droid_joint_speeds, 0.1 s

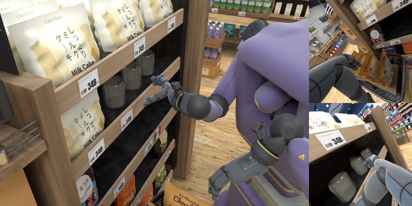R joints 47 -11 -36 93 -78 -116 134, 572 -182 342, 83 -49 -28, -50 -86 3, 83, tips 17 -31 90, 26 113 92, 7 113 92. L joints 47 33 -33 136 29 -113 51, 466 190 255, 0 0 -100, -100 0 0, 83, tips 17 11 104, 26 -92 107, 7 -92 107. Torso joints 241. Camera 799 542 808, -27 -78 -56, -95 32 1

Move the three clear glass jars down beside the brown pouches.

[0.16, 0.22, 0.07, -0.07, 0.30, 0.05, 0.08, 0.00, -0.001, 0.016, 0.024, 0.000, -0.042, 0.040, 0.000, -0.041, 0.034, 0.03, -0.01, 0.00, 0.00, 0.02, -0.03, 0.00, 0.00, 0.000, 0.000, 0.000, 0.000, 0.000, 0.000, 0.000, 0.000, 0.000, -0.009]
